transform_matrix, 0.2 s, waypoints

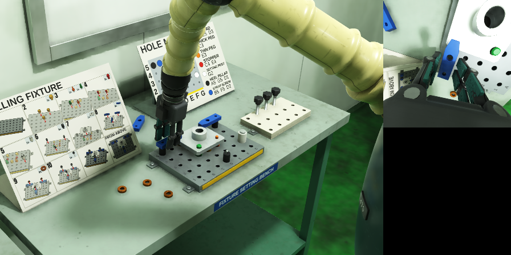R 653 -501 79, 11 -10 -99, -76 63 -15, 38. Camera 488 776 913, 6 -85 -53, -100 -9 3
matrix: -0.637 -0.764 0.106 0.653 -0.771 0.628 -0.102 -0.501 0.011 -0.147 -0.989 0.079; gripper: 0.038

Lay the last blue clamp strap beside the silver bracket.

matrix: -0.637 -0.763 0.108 0.652 -0.771 0.630 -0.100 -0.501 0.009 -0.147 -0.989 0.081; gripper: 0.043
